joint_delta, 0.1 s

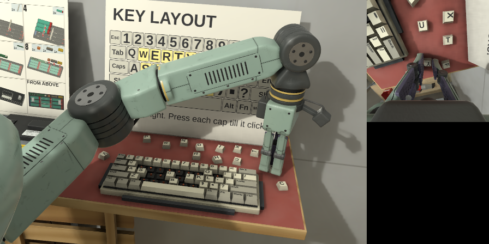R joints 31 108 79 57 80 109 27, 519 -546 24, 0 0 -100, 87 -49 0, 18. Torso joints 618. Camera -89 -306 474, 86 -7 -50, -6 -100 4

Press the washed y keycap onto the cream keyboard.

R500500500500500500498482
